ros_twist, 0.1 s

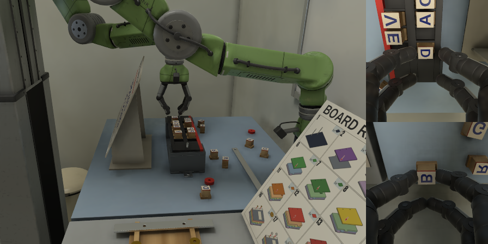R 656 -252 53, 16 0 -99, -1 100 0, 15, tips 18 -16 146, 18 16 146, -18 6 143, -18 -7 143. L 338 78 114, 0 0 -100, -100 3 0, 25, tips 19 21 147, 18 -20 147, -18 -20 147, -18 20 147. Base. Camera 259 -884 434, 11 93 -36, 99 -11 2

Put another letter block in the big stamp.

right_twist: {linear: {x: 0.002, y: 0.004, z: 0.058}, angular: {x: 0.00, y: 0.00, z: 0.00}}
right_gripper: {position: 0.001}
right_thumb: {thumb_x: 0.000, thumb_y: 0.000, thumb_z: 0.000}
right_index: {index_x: 0.000, index_y: 0.000, index_z: 0.000}
right_middle: {middle_x: 0.000, middle_y: 0.010, middle_z: 0.000}
right_ring: {ring_x: 0.000, ring_y: -0.011, ring_z: 0.000}
left_twist: {linear: {x: 0.000, y: -0.001, z: 0.004}, angular: {x: 0.00, y: 0.00, z: 0.00}}
left_gripper: {position: 0.025}
left_thumb: {thumb_x: 0.000, thumb_y: 0.000, thumb_z: 0.000}
left_index: {index_x: 0.000, index_y: 0.000, index_z: 0.000}
left_middle: {middle_x: 0.000, middle_y: 0.000, middle_z: 0.000}
left_ring: {ring_x: 0.000, ring_y: 0.000, ring_z: 0.000}
cmd_vel: {linear: {x: 0.000, y: 0.000}, angular: {z: 0.00}}
